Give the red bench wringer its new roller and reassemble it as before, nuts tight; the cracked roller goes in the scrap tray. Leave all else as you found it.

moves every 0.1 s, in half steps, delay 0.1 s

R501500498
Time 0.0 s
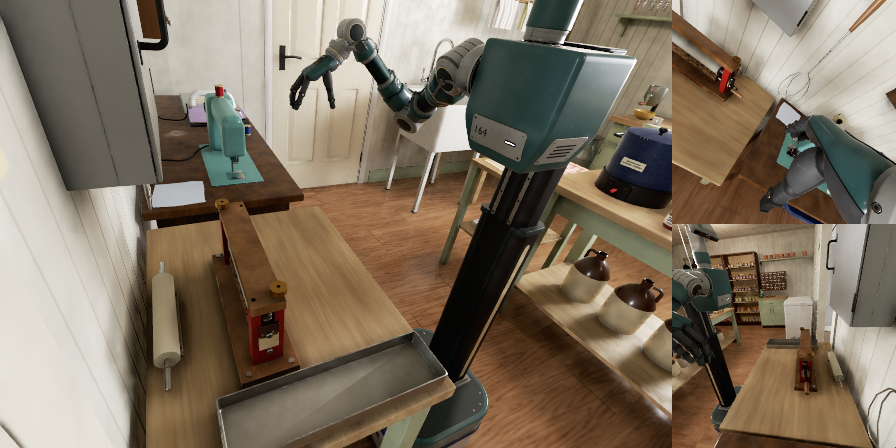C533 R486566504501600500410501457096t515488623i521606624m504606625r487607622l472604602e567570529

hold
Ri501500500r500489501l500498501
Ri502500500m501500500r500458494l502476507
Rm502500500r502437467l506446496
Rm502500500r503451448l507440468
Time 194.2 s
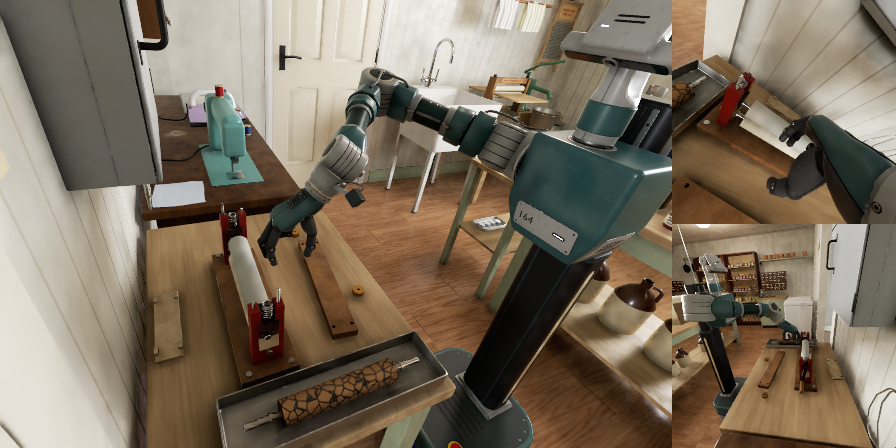C533 R481610384501600502408501462056t515512624i524583626m506583625r490540566l479539559e527545472

R445472436499496502500
R452480444499496502500
R469498462
R484510478
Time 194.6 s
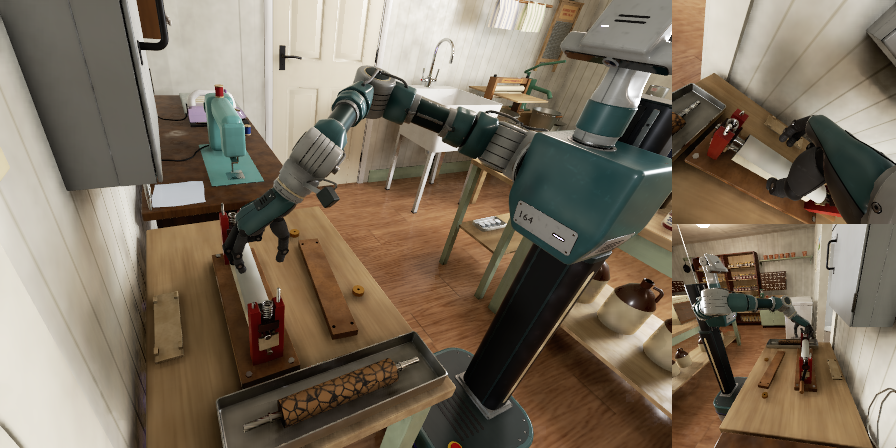C533 R469605371500600502409501459057t515511624i523583626m506583625r490540566l479539559e522542458

R494508491
hold
hold
hold
hold
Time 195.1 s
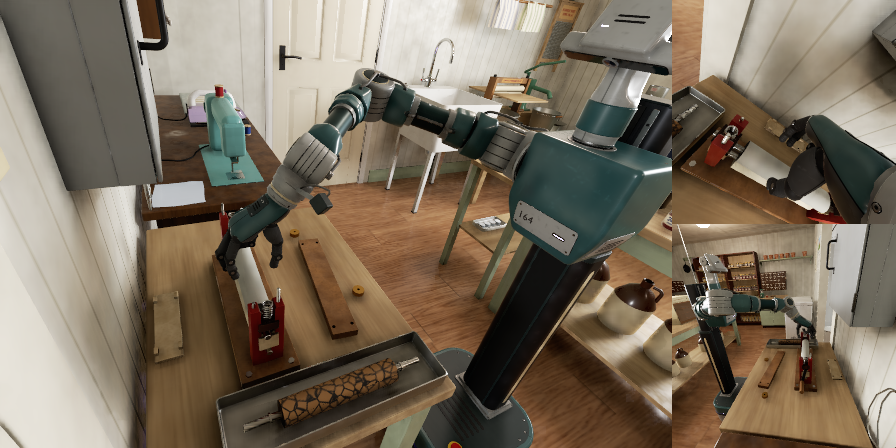C533 R467607369499600502409500459058t515511624i523583626m506583625r490540566l479539559e521543454

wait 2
R501522498
R501546498
R500560500
R500560500t500502500i500498500m500497500
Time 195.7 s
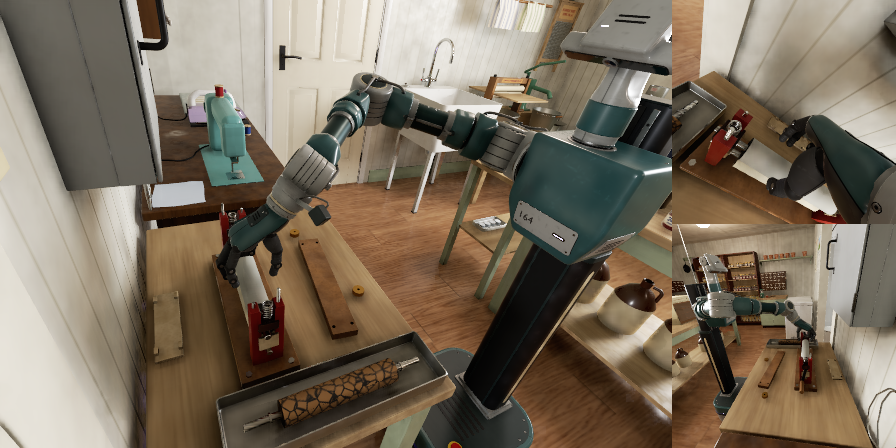C533 R467613369499600502409500459058t515511624i523583626m506583625r490540566l479539559e521545454

R501546498t500505500i500496500m500495500
R501530498i500496500m500495500
R503514500t500504500i500495500m500495500
Rt500504500i500495500m500495500
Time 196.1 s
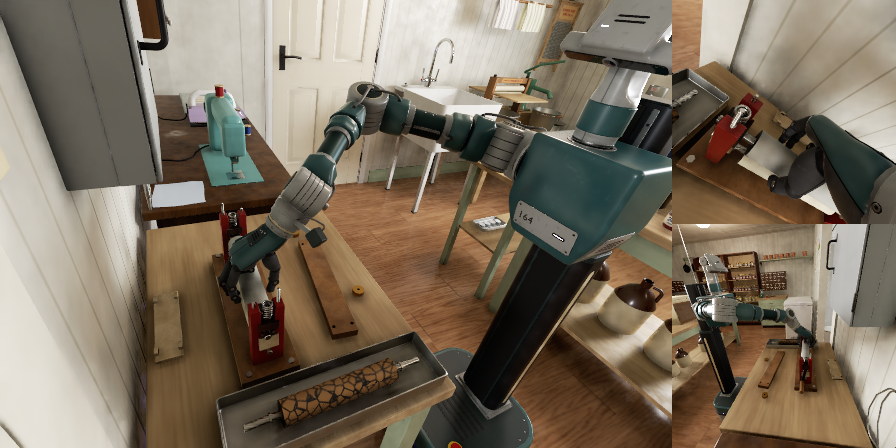C533 R466623369499600502409500459049t515515624i523579626m506578625r490540566l479539559e520550453

Rt500504500i500494500m500495500
Rt500504500i500494500m500495500
Rt499500500i500494500m500501500
Rt501511498i500494498m500495498r500500498l500500499
Rt502525494i499488497m500489496r500500497l500500497
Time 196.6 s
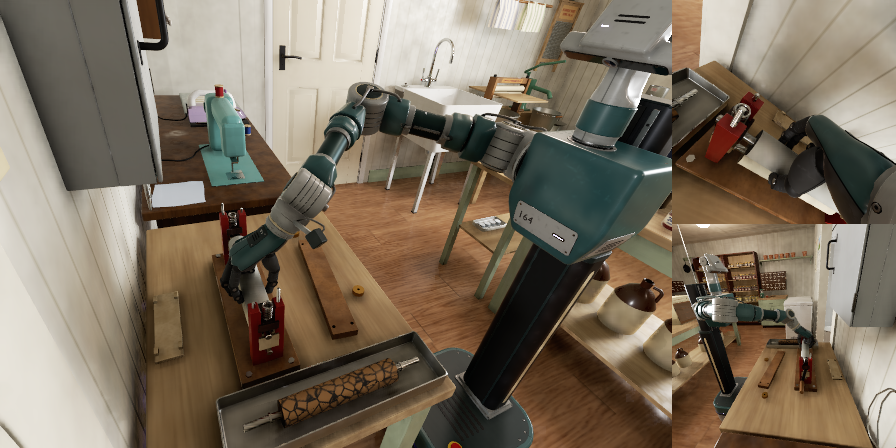C533 R466623369499600502409500459041t515518625i524574626m506574625r490540566l479539559e520551453

Rt503535489i498483495m499484495r500500497
Rt503533489r500500497l501500497
Rt503533489i498481495m499484495r500500497
Rr500500497l500501498
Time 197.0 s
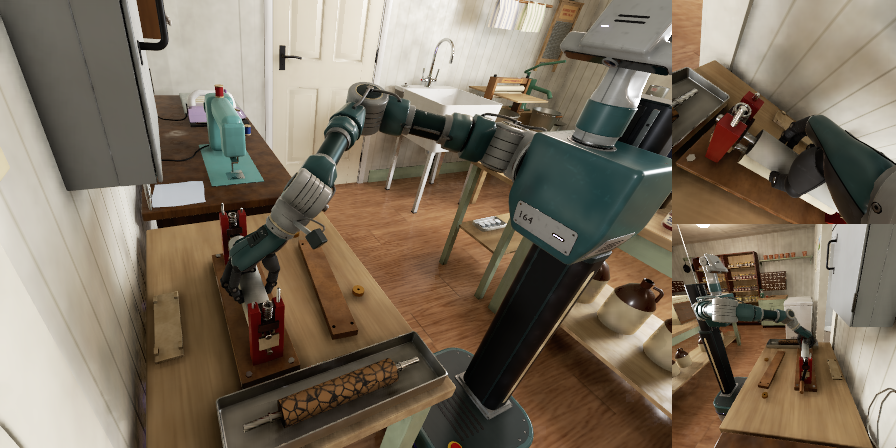C533 R467623369499600502409500459037t515520624i524573625m506573625r490540563l479539556e520551453

Rm500483495r500500497l500500498
hold
R504500501500498500500t503533489r500501497l500501498
hold
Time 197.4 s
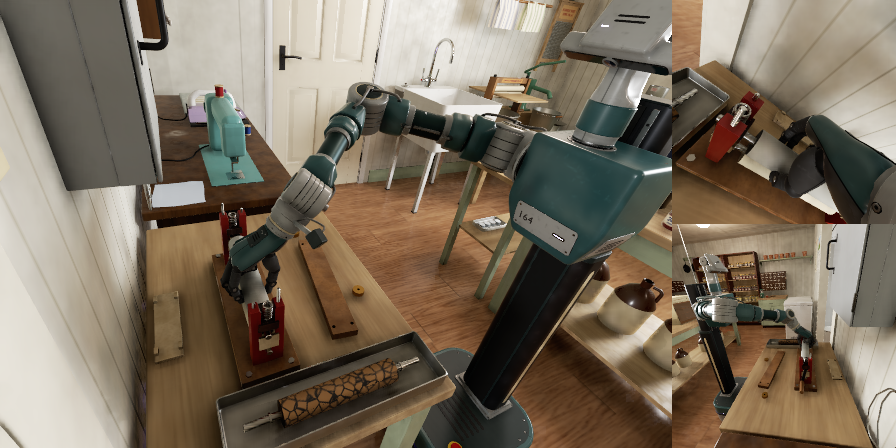C533 R466623369499600502409500459037t515520624i524573625m506573625r491540559l479540554e520551453

R505502504
R504502505r499501499l500501499
hold
R505504504
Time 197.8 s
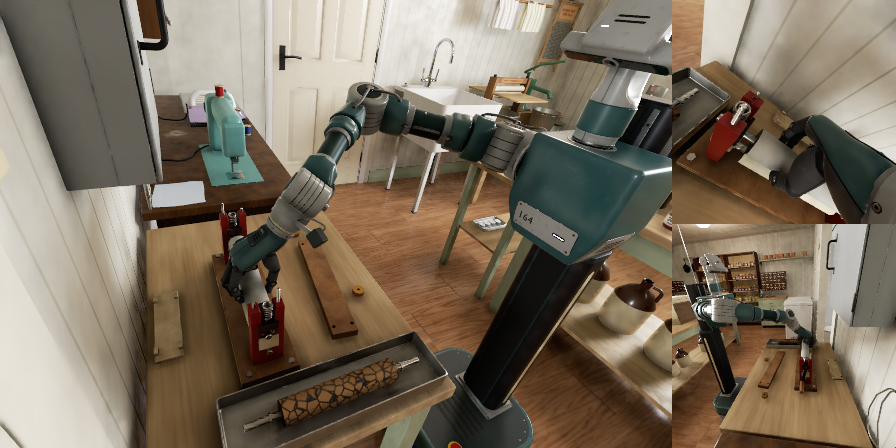C533 R467623369499600502409500458037t516521624i524573625m506573625r490541557l478541552e520551453

Rr500501499l500500499
hold
hold
R505500504
R505498504
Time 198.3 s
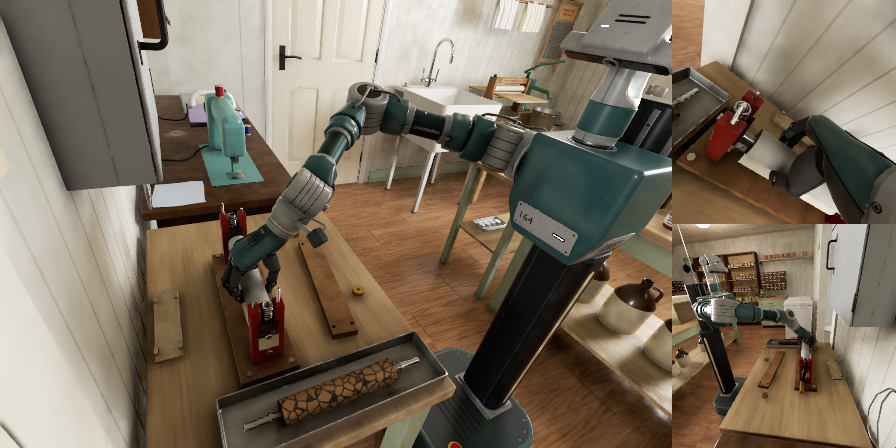C533 R467623369499600502409500458037t516521624i524573625m506573625r490542556l478542551e520551453

R505494504
R503492502
hold
R502492501500500500500
hold
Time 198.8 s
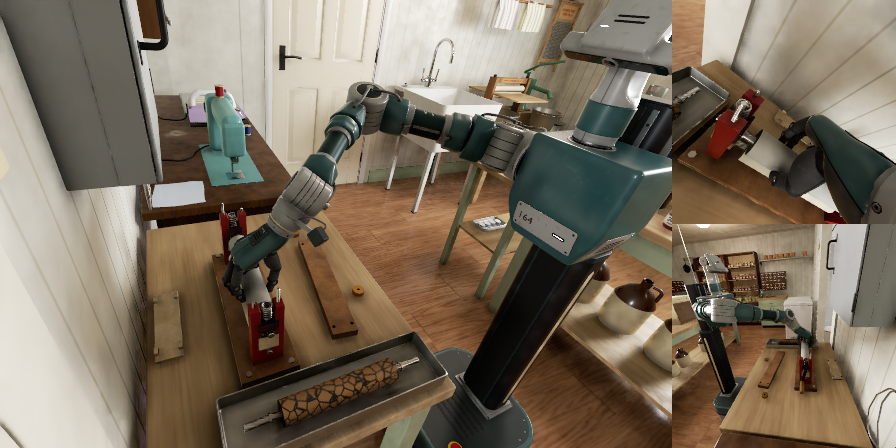C533 R467623370500600502409501458037t516521624i524573625m507573625r490542556l478542551e520551454

hold
hold
R500494500
R500496500
R500500500500500500500
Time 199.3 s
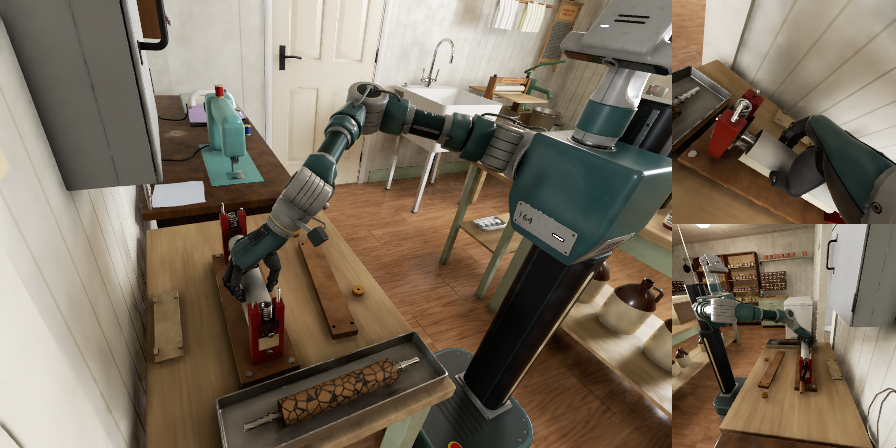C533 R467623370500600502410501457037t516521624i524573625m507573625r490542556l478542551e520551454

R500504500
R500506500
R500508500
hold
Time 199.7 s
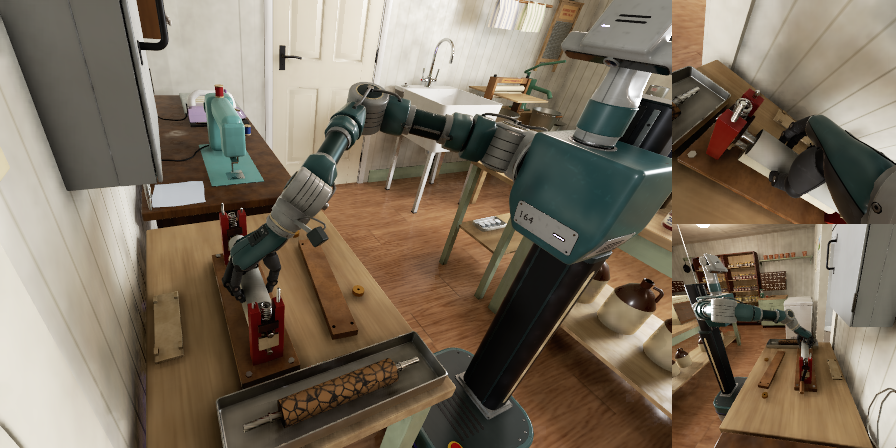C533 R467623370500600502410501457037t516520624i524573625m507573625r490542556l478542551e520551454

R502508501
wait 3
R502504501t501518496i499491498m500492497
R503502500t500501500i500500501m500499500
Rt500499500i500501500m500501500
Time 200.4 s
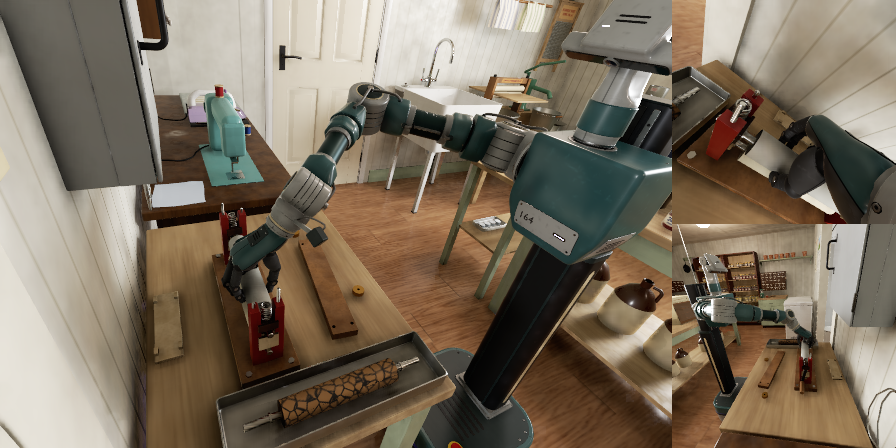C533 R467623370500600502410501457038t516519624i524572625m507572625r490542556l478542551e520551453

R504502501t500499500i500502500m500502500
Rt500499499i500502499m500502500
Rt500498500i500503500m500503500
Rt500494500i500506500m500507500r500500503l500499503
